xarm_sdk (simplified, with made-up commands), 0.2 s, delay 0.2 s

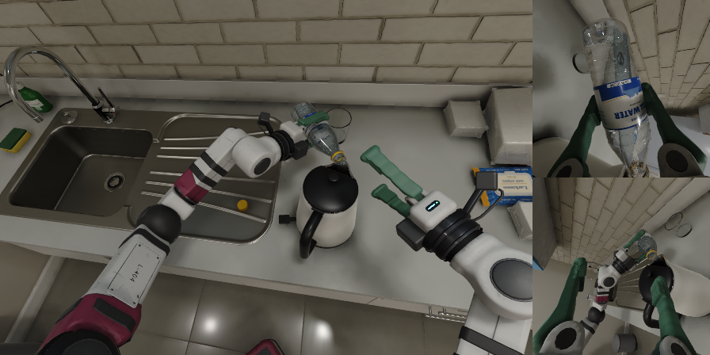R 576 196 336, 11 97 -23, 21 -25 -95, 100. L 648 417 197, 92 9 -38, 37 8 93, 58. Camera 332 88 741, 21 47 -86, 81 -58 -12
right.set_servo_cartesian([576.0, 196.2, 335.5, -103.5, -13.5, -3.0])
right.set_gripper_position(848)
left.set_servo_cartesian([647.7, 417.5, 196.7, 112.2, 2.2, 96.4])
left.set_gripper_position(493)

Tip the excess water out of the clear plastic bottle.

right.set_servo_cartesian([575.2, 195.6, 336.0, -103.5, -13.5, -3.0])
right.set_gripper_position(850)
left.set_servo_cartesian([647.1, 416.6, 200.6, 111.9, 0.9, 96.4])
left.set_gripper_position(477)
